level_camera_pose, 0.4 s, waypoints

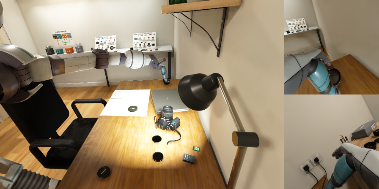R -94 431 -128, 83 35 43, 51 -17 -84, 119, tips 21 -14 152, 30 130 154, 6 130 155. L 182 538 1318, 37 92 -9, -23 0 -97, 59, tips 22 -4 153, 22 -112 155, 8 -54 93. Base. Camera 1348, -4 47 88, 100 9 0
R476608218583535543551483416119t500500500i500500500m500500500 L546634580537592491477500403059t500500500i500500500m500500500 B500500500

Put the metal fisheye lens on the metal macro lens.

L546637580537592491477500403049t500492500i500508500
